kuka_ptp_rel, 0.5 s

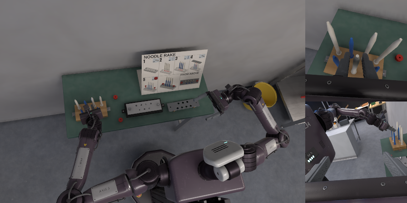R joints 27 69 -12 124 -56 58 -107, 342 -107 357, -27 95 -18, 94 22 -25, 110. L joints 74 105 -94 123 -26 -26 -75, 479 462 147, 72 16 -67, 21 -98 0, 24. Torso joints 736. Base. Camera 86 350 1334, 31 -20 -93, -16 -97 16

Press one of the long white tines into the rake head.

R: PTP_REL {A1 -0.07, A2 0.02, A3 0.05, A4 0.03, A5 0.02, A6 0.01, A7 0.00}
L: PTP_REL {A1 0.35, A2 0.45, A3 0.77, A4 0.37, A5 -1.18, A6 0.29, A7 0.46}
L: GRIP(0.1)
